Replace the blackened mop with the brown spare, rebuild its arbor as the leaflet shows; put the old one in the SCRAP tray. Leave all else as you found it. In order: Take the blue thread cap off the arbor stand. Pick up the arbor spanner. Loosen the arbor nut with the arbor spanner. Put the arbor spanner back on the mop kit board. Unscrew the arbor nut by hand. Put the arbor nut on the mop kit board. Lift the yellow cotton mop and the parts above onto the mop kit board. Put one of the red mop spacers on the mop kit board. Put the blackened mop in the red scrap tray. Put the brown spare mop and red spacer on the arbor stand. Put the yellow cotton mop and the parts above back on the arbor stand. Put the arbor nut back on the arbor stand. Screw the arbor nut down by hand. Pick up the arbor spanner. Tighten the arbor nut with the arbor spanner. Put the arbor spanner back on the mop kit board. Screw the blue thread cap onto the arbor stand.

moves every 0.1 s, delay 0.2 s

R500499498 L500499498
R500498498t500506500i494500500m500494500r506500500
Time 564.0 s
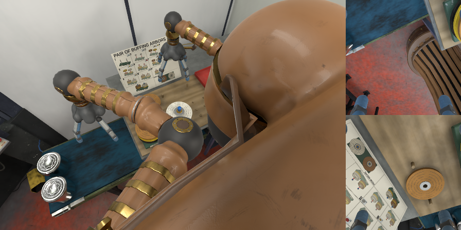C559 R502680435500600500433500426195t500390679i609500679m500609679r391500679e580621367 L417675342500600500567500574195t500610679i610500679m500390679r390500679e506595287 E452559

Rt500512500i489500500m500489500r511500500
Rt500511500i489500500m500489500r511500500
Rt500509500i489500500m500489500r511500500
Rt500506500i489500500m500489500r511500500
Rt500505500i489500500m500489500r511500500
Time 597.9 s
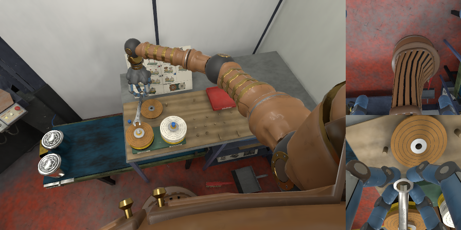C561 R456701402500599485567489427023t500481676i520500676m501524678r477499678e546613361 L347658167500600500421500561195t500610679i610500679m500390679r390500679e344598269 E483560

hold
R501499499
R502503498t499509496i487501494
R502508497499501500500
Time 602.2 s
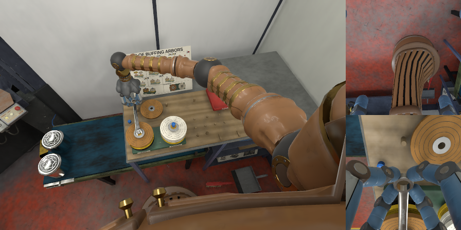C561 R443708391504599490586491449024t500480677i520500677m502523678r477499678e535615358 L347658167500600500421500561195t500610679i610500679m500390679r390500679e344598269 E483560

R461499475499474500500
R462499471500473500500
R466498467500473501500
R470498465500474501500
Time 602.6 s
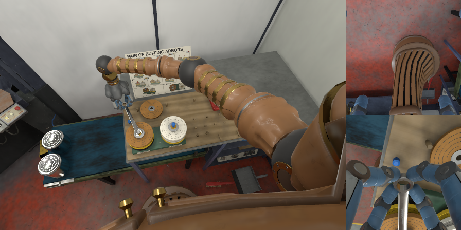C561 R427709383508599492598491483024t500480677i520500677m502523678r477499678e515611353 L347658167500600500421500561195t500610679i610500679m500390679r390500679e345598269 E483560

R475498462500474500500
R478498459499474500500
R482499457499474500500
R485499454500474500500e483503488
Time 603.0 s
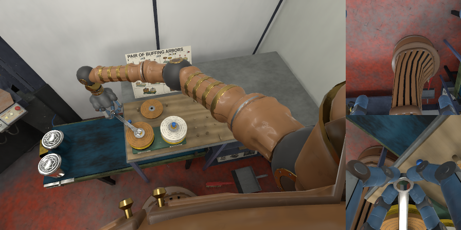C561 R415708371509599496598492518024t500480677i520500677m502523678r477499678e507610350 L348658168500600500421500561195t500610679i610500679m500390679r390500679e345598270 E483560

R490498453500473500500
R495499452499473500500
R500499453499474499500
R504499452499474499500
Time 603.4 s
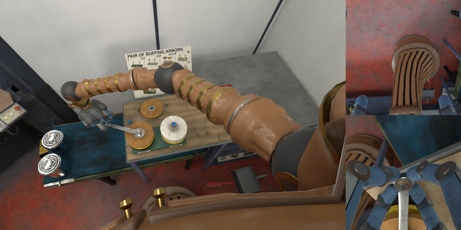C561 R407708352509600500584492554024t500480677i520500677m502523678r477499678e502610347 L348658168500600500421500561195t500610679i610500679m500390679r390500679e345598270 E483560

R509499453500474499500
R513499454500474499500
R518499456499474499500e501502499
R522499457499474499500e504502501
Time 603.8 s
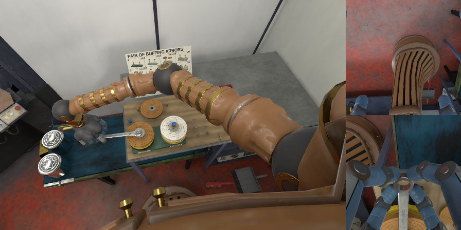C560 R407708332509600504556492583024t500480677i520500677m502523678r477499678e501610346 L348658168500600500421500561195t500610679i610500679m500390679r390500679e345598270 E483560

R527499460500474499500e505501503
R530499463500474499500
R534499466500474499500
R535499470500475499500
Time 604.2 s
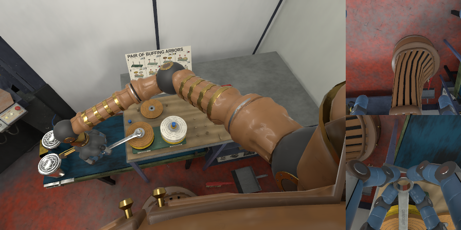C560 R415708313506600507519492598024t500480677i520500677m502523678r477499678e503611348 L348658168500600500421500561195t500610679i610500679m500390679r390500679e345598270 E483560

R529499479500481499500
R520499488500487499500
R513499493500492499500
R508500497500496499500
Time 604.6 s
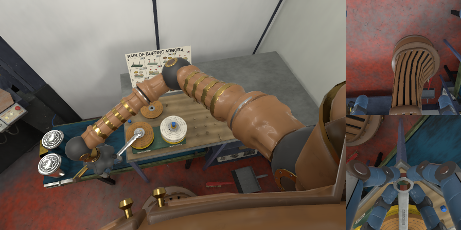C560 R427708301503600509484492598024t500480677i520500677m502523678r477499678e508609352 L348658168500600500421500561195t500610679i610500679m500390679r390500679e345598271 E483560

R502500501500500499500
R498499503500503499500
R498498503
hold
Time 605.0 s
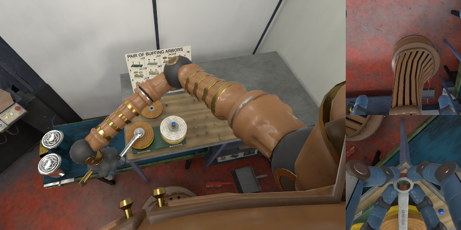C560 R430708299503600508477493597024t500480677i520500677m502523678r477499678e508608352 L348658168500600500421500561195t500610679i610500679m500390679r390500679e345598271 E483560

hold
hold
R501499495
R499499490
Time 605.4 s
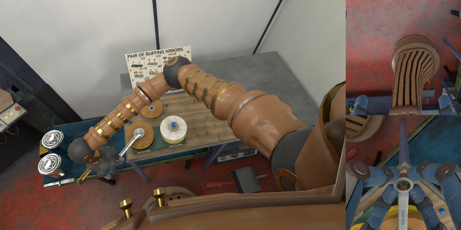C560 R429708299504600508479493598024t500480677i520500677m502523678r477499678e508608352 L348658168500600500421500561195t500610679i610500679m500390679r390500679e345598271 E483560

R497498485t499508496m489466475e489505491
R496496484t499508496
R497491485t499508496
R498485489501500500500t499508496
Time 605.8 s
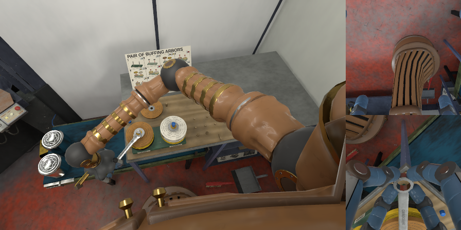C560 R428708295504600508479493598024t500480677i520500677m502523678r477499678e506609350 L348658168500600500421500561195t500610679i610500679m500390679r390500679e345598270 E483560

R500474494t499508496
R502465499t499508496
R509468505500502499500t499508496
R518478512501503499500t499508496e515492512
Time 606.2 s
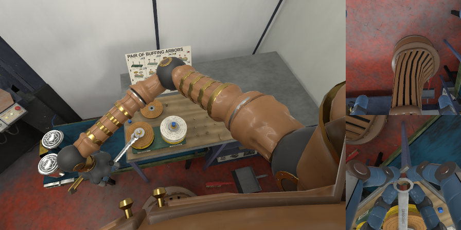C560 R427699291503600508479493597024t500480677i520500677m502523678r477499678e503607350 L348658168500600500421500561195t500610679i610500679m500390679r390500679e345598271 E483560

R531488520501505499500t499508496
R541495527500507499500t499508496
R545499531500508500500t499508496
R546499532501508499500t499508496e549498519
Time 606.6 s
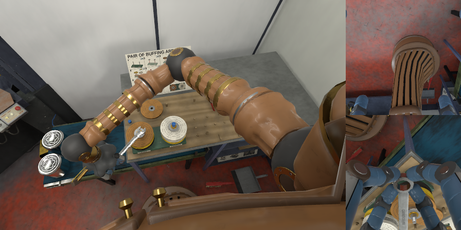C560 R436691298504600508485493599024t500480677i520500677m502523678r477499678e511603356 L348658168500600500421500561195t500610679i610500679m500390679r390500679e345599271 E483560

R546499532501508499500t499508496m489466476
R545499531501508499500t499508496
R545500531501508498500t499508496
R545500532500508498500t499508496e552494507
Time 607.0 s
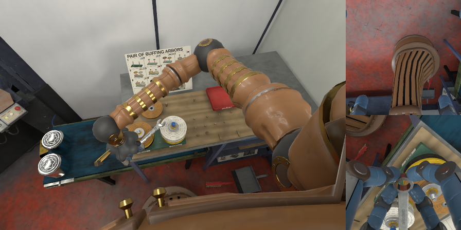C560 R456691312504600507497493600024t500480677i520500677m502523678r477499678e534601364 L347658168500600500421500561195t500610679i610500679m500390679r390500679e344598270 E483560

R545499532500508499500t499508496
R546499531501508499500t499508496
R546499531501508499500t499508496
R545499531501508499500t499508496e552488497
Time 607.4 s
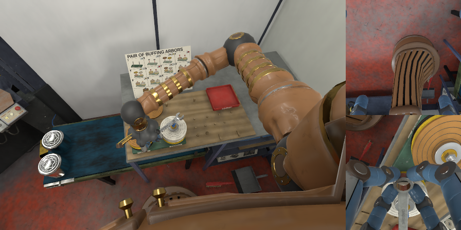C560 R475691326506600506509493599024t500480677i520500677m502523678r477499678e559598368 L347658168500600500421500561195t500610679i610500679m500390679r390500679e344598270 E483560

R546500529500508499500t499508496e552490493
R548501526500508499500t499508496e551488490
R551502521501508499500t499508496e550488487
R553503516501508498500t499508496e550490484
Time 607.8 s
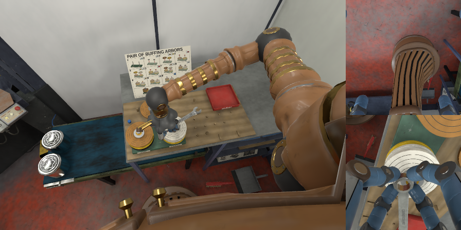C560 R498692341506600505523493597024t500480677i520500677m502523678r477499678e589591365 L347658168500600500421500561195t500610679i610500679m500390679r390500679e344598270 E483560

R554505511501509498500t499508496e549491481
R554506508501509499500t499508496
R554507504501508499500t499508496
R555508501500508499500t499508496
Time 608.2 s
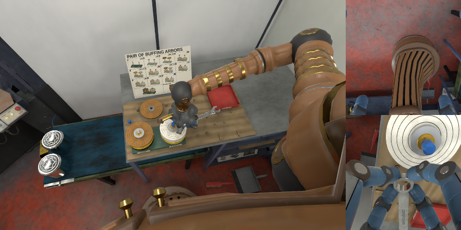C560 R518694347508600505534492594024t500480677i520500677m502523678r477499678e607588358 L347658168500600500421500561195t500610679i610500679m500390679r390500679e344599270 E483560

R554512499500508499500t499508496e542493470
R551518498500507499500t499508496e539499468
R545528498500506499500t499508496
R538537498500505499500t499508496
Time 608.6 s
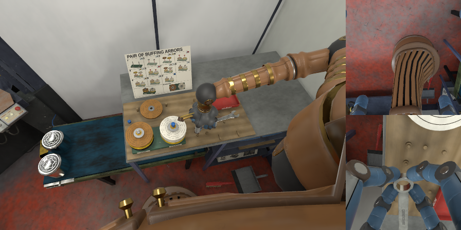C560 R541699347508600504545492589024t500480677i520500677m502523678r477499678e627584345 L347658168500600500421500561195t500610679i610500679m500390679r390500679e343599270 E483560

R532543499501505499500t499508496
R527545499501504499500t499508496e509524482
R523546498500503499500t499508496
R519544498501503499500t499508496
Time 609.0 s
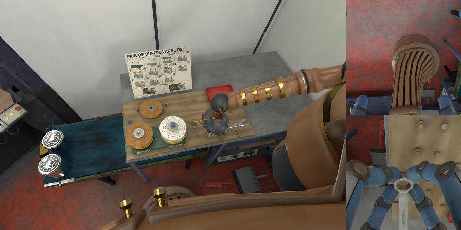C560 R557717347509600503552492585024t500480677i520500677m502523678r477499678e637589334 L346658168500600500421500561195t500610679i610500679m500390679r390500679e343599270 E483560

R512537499t499508496
R506529498500501500500t499508496
R502518499500500501500t499508496e499512495
R501510499500500502500t499508496
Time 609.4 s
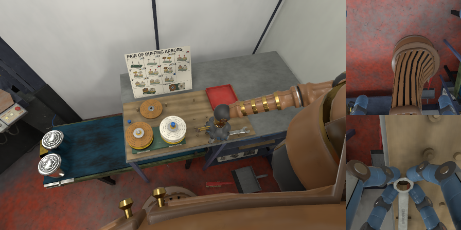C560 R564735347509600503555492583024t500480677i520500677m502523678r477499678e638599329 L347658168500600500421500561195t500610679i610500679m500390679r390500679e343598270 E483560

R501505499t499508496
R501502499t499508496
Rt499508496
R500499500500500500500t499508496
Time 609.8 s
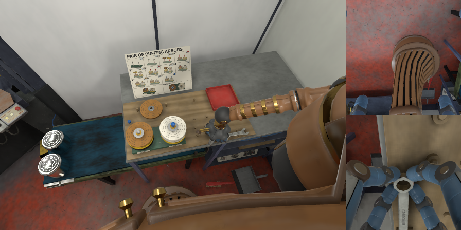C560 R564740347507600502555494583024t500480677i520500677m502523678r477499678e638603327 L347658168500600500421500561195t500610679i610500679m500390679r390500679e343599270 E483560

Rt499508496
Rt499508496
Rt499508496
Rt499508496
R500500498t499508496
R499500498t499508496
Rt499508496
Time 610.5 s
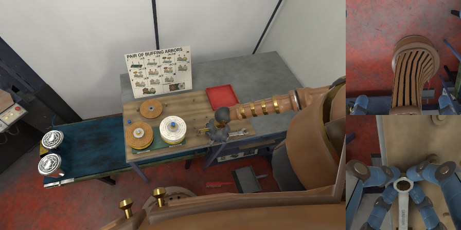C560 R564740347507600502555494583024t500480677i520500677m502523678r477499678e638603327 L347658168500600500421500561195t500610679i610500679m500390679r390500679e343599270 E483560

Rt499508496
Rt499508496
Rt499509496
R501499500500500501500t500504498i493501497m496482490r518504490
Rt500500499i499500500m500499500r501500500
R501498499t500499500i501500500m500501500r499500500
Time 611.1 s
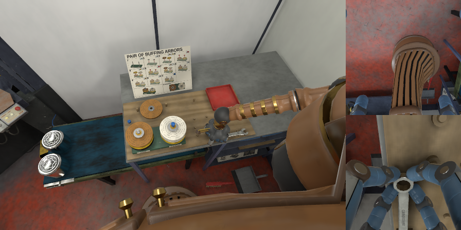C560 R564740347507600502555494583024t500480677i520500677m502523678r477499678e637603327 L347658168500600500421500561195t500610679i610500679m500390679r390500679e343599270 E483560

Rt500499500i502500500m500501500r499501500
R501494499t500498500i502500499m499501499r499501499
R501486499t500497499i503500499m499502499r498501499
R497473499500503500500t500493501i506500501m498506500r495501500
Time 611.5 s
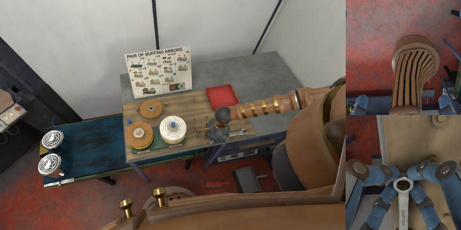C560 R564740347506600502555495583028t500478677i522500677m502525679r474498679e638603327 L347658168500600500421500561195t500610679i610500679m500390679r390500679e343599270 E483560

R491460499500509501500i507500502m499505501e507484499
R482455499500518501500t500495502i506500502m499504501r496501501e507493495
R472456498499528502500t500497501i504500501e503506493
R464459498499535503500e498519492
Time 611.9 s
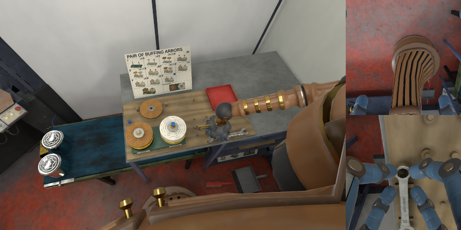C560 R562728347505600502560495580038t500472678i527500678m501530678r471499678e640597326 L347658168500600500421500561195t500610679i610500679m500390679r390500679e343599270 E483560

R461461498500538503500e492526494
R458465497500538502500t500499500e485534498
R454470497500539501500i501500500e476541502
R451475497500539501500e467545506
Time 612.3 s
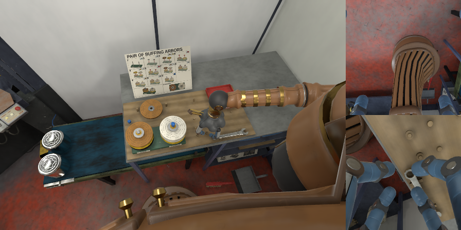C560 R547710346502600500591499541042t500469679i531500679m500531679r469500679e641603323 L347658168500600500421500561195t500610679i610500679m500390679r390500679e343599271 E483560

R448479497501539500500e460547509
R447483497501539500500e451548510
R446486497500538500500e445547509
R445488496500538500500e440545507
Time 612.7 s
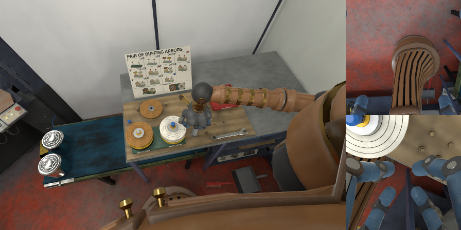C560 R526698345500600499599500484043t500469679i531500679m500531679r469500679e628622324 L347658168500600500421500561195t500610679i610500679m500390679r390500679e343599271 E483560

R445490496501538500500e436542504
R446491496501538500500e434537501
R446491496501538500500e433532498
R447492496501537500500e436523500
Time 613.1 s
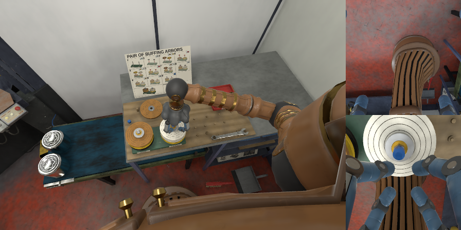C560 R502692344500600499573500432043t500469679i532500679m500531679r469500679e603641327 L347658168500600500421500561195t500610679i610500679m500390679r390500679e344598270 E483560

R449493495501536500500e446504516
R450493496501535500500e455486531
R451492498501535501500e457478534
R454496498501532501500e461477530
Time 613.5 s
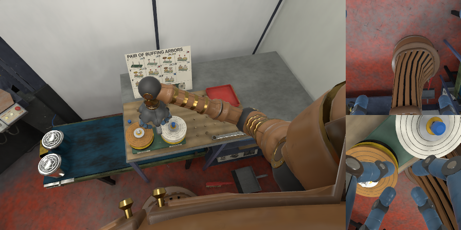C560 R479688343501600499525499403043t500469679i532500679m500531679r469500679e577650330 L347658168500600500421500561195t500610679i610500679m500390679r390500679e344599271 E483560

R465507497500525501500e471480523
R477515497500516502500e484483517
R489517498500508502500e495485514
R498515499e501487512
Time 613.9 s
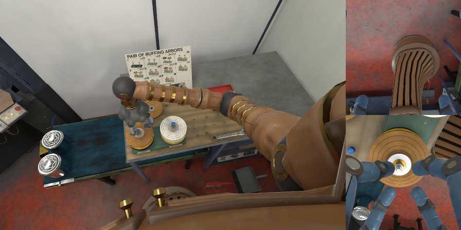C560 R459688342501600500478500402043t500469679i532500679m500531679r469500679e560641342 L347658168500600500421500561195t500610679i610500679m500390679r390500679e344599270 E483560

R501509500500501501500e502489509
R501504500e500492507
R501501500
hold
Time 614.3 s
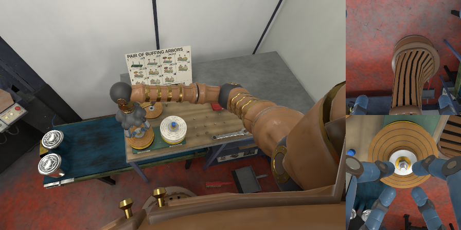C560 R456694342501600500471500404043t500469679i532500679m500531679r469500679e559635347 L347658168500600500421500561195t500610679i610500679m500390679r390500679e344598270 E483560

hold
hold
hold
hold
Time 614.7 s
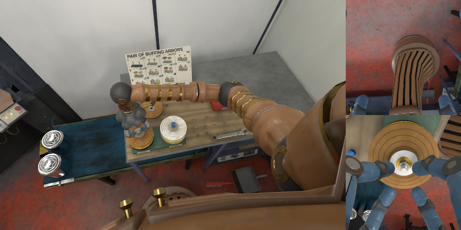C560 R456695342500600500471500404043t500469679i532500679m500531679r469500679e560634348 L347658168500600500421500561195t500610679i610500679m500390679r390500679e344598270 E483560

R503499499
hold
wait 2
R501500500500507500500t500504500i496500500m500496500r504500500
R501502500500515500500t500505500m500495500
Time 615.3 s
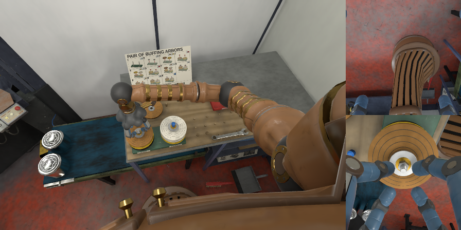C560 R456695342500600500471500404043t500469679i532500679m500531679r469500679e560634348 L347658168500600500421500561195t500610679i610500679m500390679r390500679e344598270 E483560

R501504499501527500500t500505500i496500500r505500500
R501504500501536500500t500502499i498500499m500497499r503500499
R501505499500537500500t500506497i490500496m500490496r510500496e498508492
R501506499500532500500t500501500i499500500m500499500r501500500e499504496
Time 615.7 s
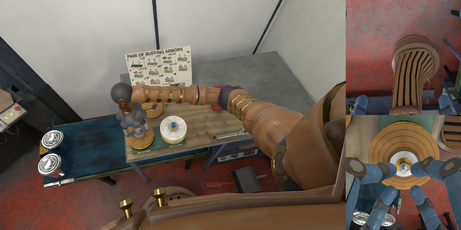C560 R456696342500600500449500414034t500473679i528500679m500527679r473500679e559638345 L347658168500600500421500561195t500610679i610500679m500390679r390500679e344598270 E483560

R502512500501521500500t500504499i494500498m500494498r506500498e499508493
R501520500501510500500t500506498i491500496m500491496r509500496
R501520500t500498501i502500501m500503501r497500501
R501516499500501501500t500496502i505500503r494500503
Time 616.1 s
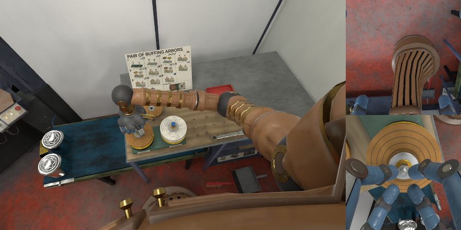C560 R456699342500600500416500446027t500476678i524500677m500522677r477500677e559642341 L347658168500600500421500561195t500610679i610500679m500390679r390500679e344598270 E483560

R502509499m500508504
R502504499
hold
hold
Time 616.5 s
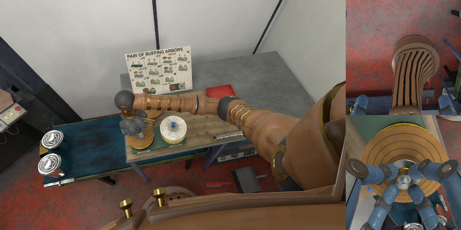C560 R456707343500600500414500449029t500475679i525500678m500524678r476500678e560645338 L347658168500600500421500561195t500610679i610500679m500390679r390500679e344598270 E483560

hold
R501499499500498500500t500505500i495500500m500495500r505500500
R501499499500497500500
R501500499500493500500t500505500i495500500m500494500r505500500
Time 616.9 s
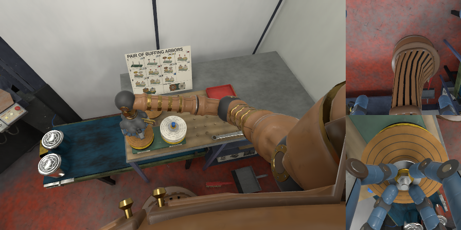C560 R456707343500600500414500449031t500475679i525500679m500525679r475500679e560645338 L347658168500600500421500561195t500610679i610500679m500390679r390500679e344598270 E483560

R502500499500486500500t500501499i498500499m500498499r502500499
R502499500500470500500t500504498i494500497m500494497r506500497
R501499500500454500500t500507496i489500494m500490494r510500494
R501499500500448500500t500509496i485500493m500487493r514500493
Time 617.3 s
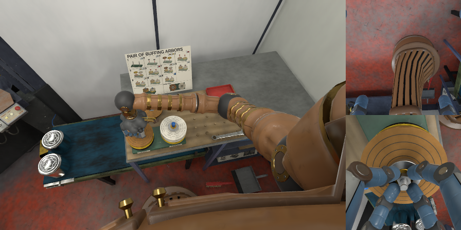C560 R456707343500600500425500434020t500480678i521500679m500520679r480500679e560643340 L347658168500600500421500561195t500610679i610500679m500390679r390500679e344598270 E483560

R501499500500446501500t500508496m501487493r511500494
R501499500499447501500i487498493
R502499500499448500500
R502499500500448500500i487496493r508502496
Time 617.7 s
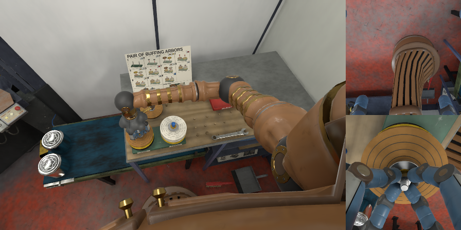C560 R455707342500600500495500400015t500483677i519504678m496517677r485498676e560630351 L347658168500600500421500561195t500610679i610500679m500390679r390500679e344598270 E483560

R502499501500448501500
R502499501500449501500e492474514
R502499501500449500500
R502499501500449500500
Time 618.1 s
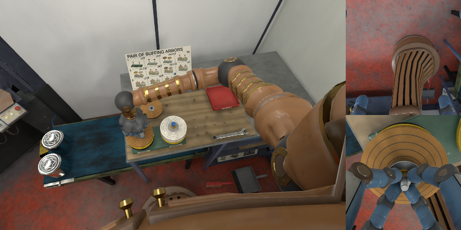C560 R456707342500600500567500426015t500483677i519503678m496518677r485499676e557617360 L347658168500600500421500561195t500610679i610500679m500390679r390500679e344598270 E483560

R501499502500450500500
R501499502500451500500
R501499502500451501500m505488493e490479507
R501499502500451501500
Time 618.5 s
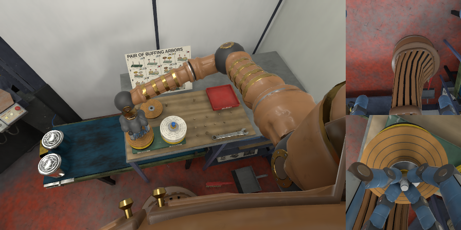C560 R456707342501600500600499494015t500483677i518503678m496518677r485499676e552605365 L347658168500600500421500561195t500610679i610500679m500390679r390500679e344598270 E483560

R501499502500451500500
R500499502500451500500
R499499502500451501500e489482504
R499499502500450501500i488497493m506489494
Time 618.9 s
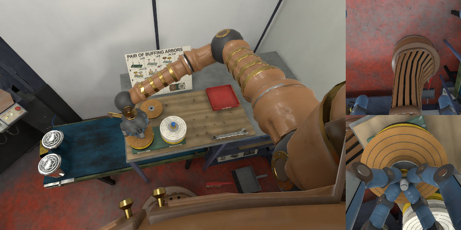C560 R456707342501600500577499564015t500483677i518503678m496517677r485498676e548595369 L347658168500600500421500561195t500610679i610500679m500390679r390500679e344599270 E483560

R499499501500450500500
R499500501500451500500
R499500501500451501500
R499499500500451501500e490487501
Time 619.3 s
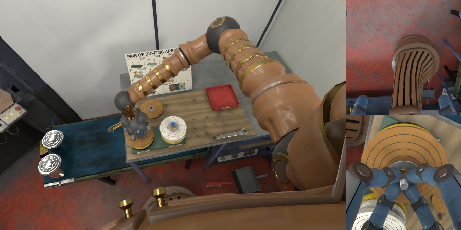C560 R456707342501600500511500599015t500482677i518502678m497517677r485498676e542587370 L347658168500600500421500561195t500610679i610500679m500390679r390500679e344599270 E483560

R499499500500451500500
R499500500500451500500
R499500499500451500500
R499499499500451500500m506490495
